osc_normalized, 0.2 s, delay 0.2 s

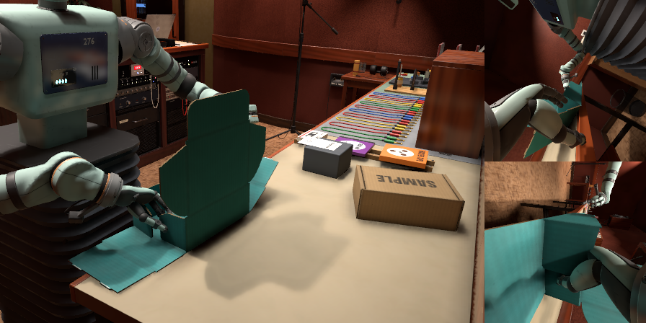R 444 -114 856, 76 5 -65, -1 100 7, 0, tips 11 35 104, 17 45 105, 1 44 106. L 346 251 865, 27 -58 -77, 9 81 -58, 62, tips 13 -2 105, 18 -77 105, 3 -77 106. Base. Camera 910 -662 1278, -44 82 -36, 87 49 4

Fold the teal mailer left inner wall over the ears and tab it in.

[0.000, 0.000, 0.000, 0.000, 0.000, 0.000, 1.00, 0.000, 0.000, 0.000, 0.000, 0.000, 0.000, 0.000, 0.000, 0.000, 0.145, -0.116, 0.053, -0.084, 0.042, -0.088, -0.55, 0.000, 0.000, 0.000, 0.000, 0.000, 0.000, 0.000, 0.000, 0.000, 0.000, 0.000, 0.000]
